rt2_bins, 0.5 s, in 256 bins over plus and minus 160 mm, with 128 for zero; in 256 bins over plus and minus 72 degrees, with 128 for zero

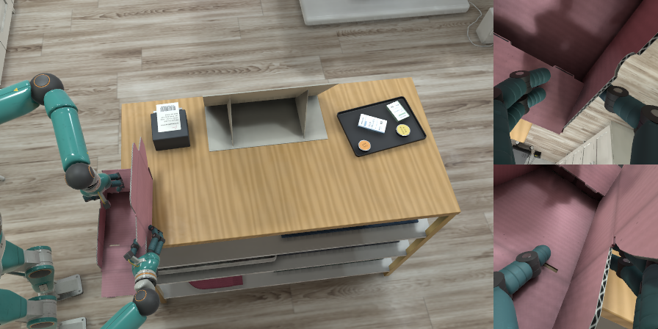R 537 -78 852, 7 92 -37, 86 13 49, 52, tips 0 -35 145, 12 34 146, -12 33 146. L 451 89 885, 9 24 -97, -96 -24 -15, 48, tips 0 29 145, 12 -34 145, -12 -40 145. Base. Camera 697 -610 2203, 14 45 -88, 96 -27 1

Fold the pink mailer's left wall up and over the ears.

0 128 128 128 128 128 128 139 128 126 128 128 130 129 128 129 128 130 125 126 110 128 129 156 128 130 129 128 128 128 128 128 128 128 128 128
